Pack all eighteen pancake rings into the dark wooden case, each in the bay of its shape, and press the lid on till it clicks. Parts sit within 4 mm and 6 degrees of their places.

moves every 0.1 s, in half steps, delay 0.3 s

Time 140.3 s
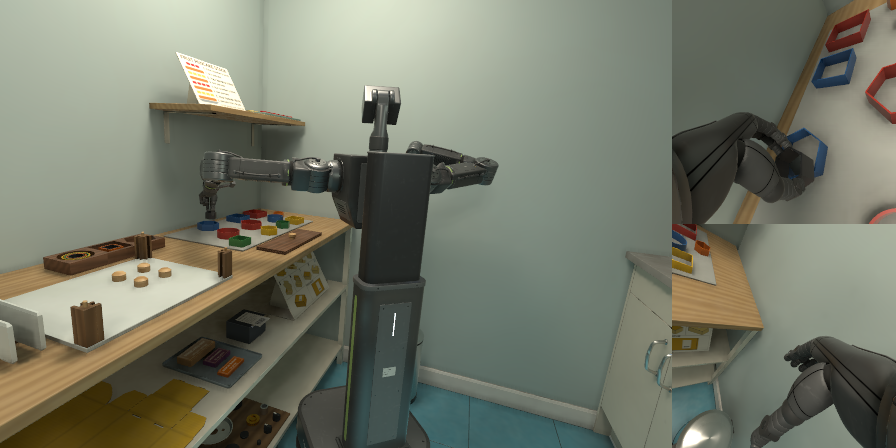C513 R575545665500600500468500595081t513490603i518589604m503590605r489590602l476588586e652517614 L367578623499600501557502418035t513485604i520438606m506437605r491465547l482465543e408524533

L417504356498460501500
L417506356498460501500
L415508357498462501500e522522451
L415510357498462501500e519522462
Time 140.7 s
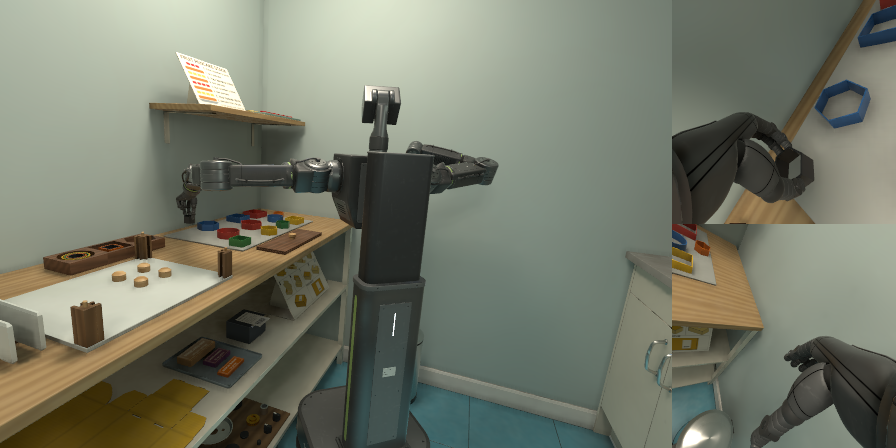C513 R575545665500600500468500595081t513490603i518589604m503590605r489590602l476588586e652517614 L354579600499600501574501432035t513485604i520438606m506437605r491465547l482465543e411529520

L416514359498462501500
L420516363500462500500
L436518389501468502500
L454514418499476503500
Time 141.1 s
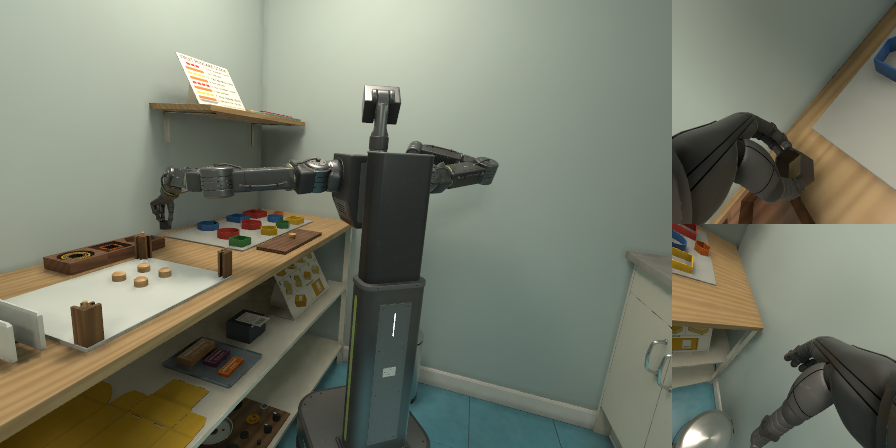C513 R575545665500600500468500595081t513490603i518589604m503590605r489590602l476588586e652516614 L340580576499600500586501450035t513485604i520438606m506437605r491465547l482465543e415533513

L475508454
L489504479
L498500492
hold
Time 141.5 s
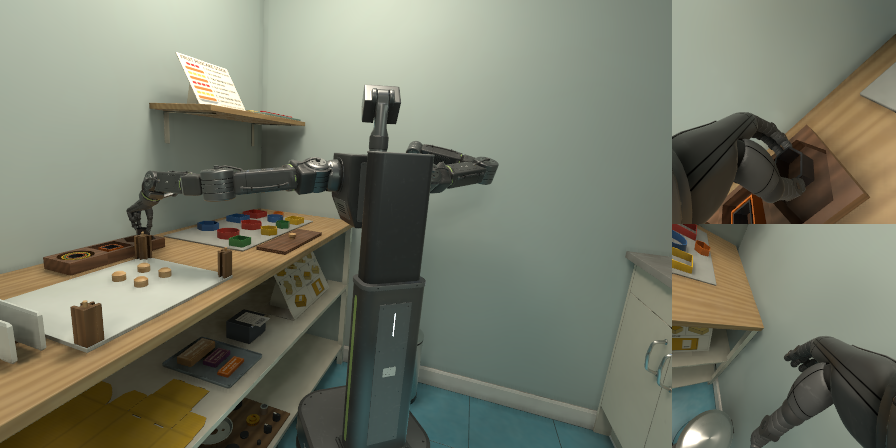C513 R575545665500600500468500595081t513490603i518589604m503590605r489590602l476588586e652516615 L331583561499600501593501464035t513485604i520438606m506437605r491465547l482465543e416533511

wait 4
L504498500
hold
hold
hold
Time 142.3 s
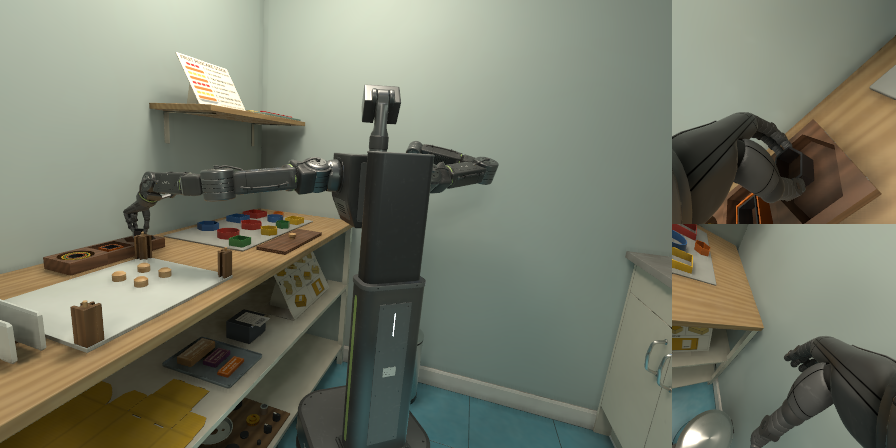C513 R575545665500600500468500595081t513490603i518589604m503590605r489590602l476588586e652516615 L330583560499600500593501464035t513485604i520438606m506437605r491465547l482465543e416533511

L499508503
L496518504
L495530503
L498534501
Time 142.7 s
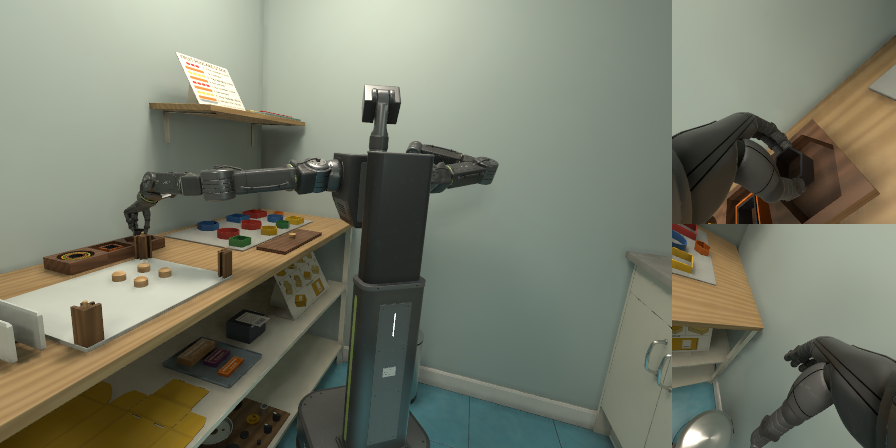C513 R575545665500600500468500595081t513490603i518589604m503590605r489590602l476588586e652516615 L330584560499600500593501464035t513485604i520438606m506437605r491465547l482465543e416533511

L501532497
L504526498
L504518498
L502510499
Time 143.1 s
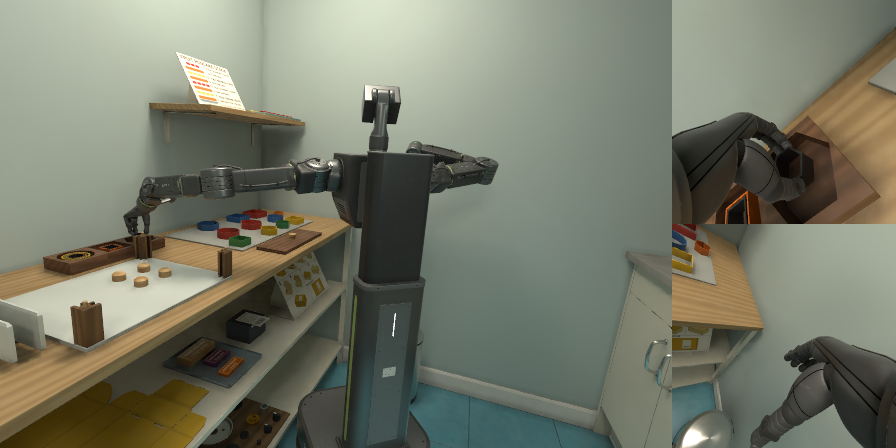C513 R575545665500600500468500595081t513490603i518589604m503590605r489590602l476588586e652516615 L330590561499600500593501464035t513485604i520438606m506437605r491465547l482465543e415533513

hold
hold
hold
Lt499506500i500501500m500501500l501500500
